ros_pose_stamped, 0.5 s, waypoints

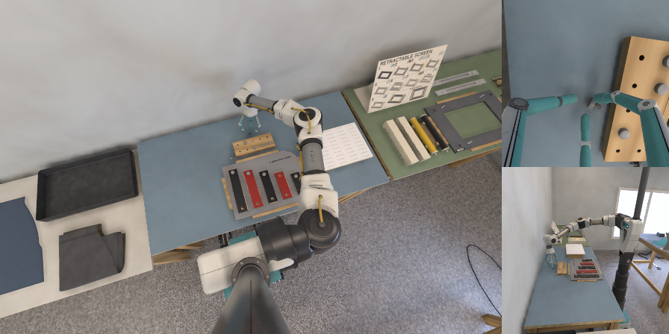R 665 -217 32, -11 5 -99, -91 40 13, 30, tips 0 -21 199, 18 11 200, -19 11 199. Base. Camera 32 -24 1137, 34 -11 -93, -30 -95 0
pose: {position: {x: 0.6648, y: -0.2168, z: 0.0317}, orientation: {x: 0.543, y: -0.837, z: -0.054, w: 0.033}}
gripper: {position: 0.0299}
thumb: {thumb_x: 0.0000, thumb_y: -0.0212, thumb_z: 0.1993}
index: {index_x: 0.0184, index_y: 0.0108, index_z: 0.1997}
middle: {middle_x: -0.0186, middle_y: 0.0109, middle_z: 0.1994}
base: {forward: 0.0000, left: 0.0000, turn_left: 0.000}

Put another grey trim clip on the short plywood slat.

pose: {position: {x: 0.6600, y: -0.2149, z: 0.0121}, orientation: {x: 0.539, y: -0.840, z: -0.052, w: 0.031}}
gripper: {position: 0.0305}
thumb: {thumb_x: 0.0000, thumb_y: -0.0214, thumb_z: 0.1994}
index: {index_x: 0.0186, index_y: 0.0111, index_z: 0.1990}
middle: {middle_x: -0.0188, middle_y: 0.0111, middle_z: 0.1995}
